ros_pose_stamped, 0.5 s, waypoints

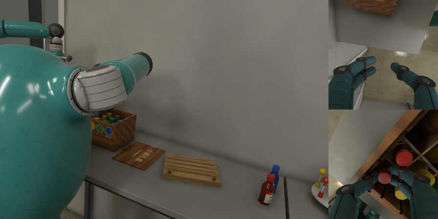R 417 141 118, -12 13 -98, 70 -69 -18, 15, tips 0 -15 144, 12 18 147, -12 16 147. L 394 331 270, 0 -1 -100, -99 -12 0, 28, tips 0 23 145, 12 -22 147, -12 -22 146. Base. Camera -456 -618 541, 88 37 -29, 42 -90 12
right_pose: {position: {x: 0.4167, y: 0.1412, z: 0.1181}, orientation: {x: -0.919, y: -0.383, z: 0.030, w: 0.085}}
right_gripper: {position: 0.0150}
right_thumb: {thumb_x: 0.0000, thumb_y: -0.0147, thumb_z: 0.1444}
right_index: {index_x: 0.0115, index_y: 0.0183, index_z: 0.1473}
right_middle: {middle_x: -0.0115, middle_y: 0.0164, middle_z: 0.1466}
left_pose: {position: {x: 0.3935, y: 0.3306, z: 0.2698}, orientation: {x: 0.748, y: -0.664, z: 0.005, w: 0.004}}
left_gripper: {position: 0.0279}
left_thumb: {thumb_x: 0.0000, thumb_y: 0.0232, thumb_z: 0.1452}
left_index: {index_x: 0.0115, index_y: -0.0217, index_z: 0.1471}
left_middle: {middle_x: -0.0115, middle_y: -0.0219, middle_z: 0.1465}
base: {forward: 0.0000, left: 0.0000, turn_left: 0.000}

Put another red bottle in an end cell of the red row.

right_pose: {position: {x: 0.4140, y: 0.1402, z: 0.1334}, orientation: {x: -0.917, y: -0.388, z: 0.031, w: 0.083}}
right_gripper: {position: 0.0211}
right_thumb: {thumb_x: 0.0000, thumb_y: -0.0217, thumb_z: 0.1456}
right_index: {index_x: 0.0115, index_y: 0.0209, index_z: 0.1465}
right_middle: {middle_x: -0.0115, middle_y: 0.0194, middle_z: 0.1458}
left_pose: {position: {x: 0.3932, y: 0.3308, z: 0.2703}, orientation: {x: 0.747, y: -0.665, z: 0.006, w: 0.003}}
left_gripper: {position: 0.0282}
left_thumb: {thumb_x: 0.0000, thumb_y: 0.0225, thumb_z: 0.1452}
left_index: {index_x: 0.0115, index_y: -0.0213, index_z: 0.1470}
left_middle: {middle_x: -0.0115, middle_y: -0.0211, middle_z: 0.1464}
